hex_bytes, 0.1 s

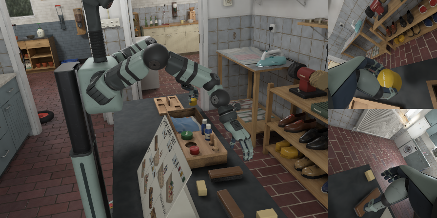R 233 529 817, 0 100 0, 48 0 -88, 76, tips 13 -5 105, 18 84 105, 3 84 105, -11 84 102. L 145 641 1642, 0 100 0, -70 0 -71, 45, tips 13 -8 105, 17 -65 105, 3 -65 105, -11 -59 102. Base. Camera 728, -3 39 92, 100 8 0

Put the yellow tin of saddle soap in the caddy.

8008008008008008000E580080080080080080080080080080080080082585178B8197FD83AA0E800800800800800800800800800800800800800800800
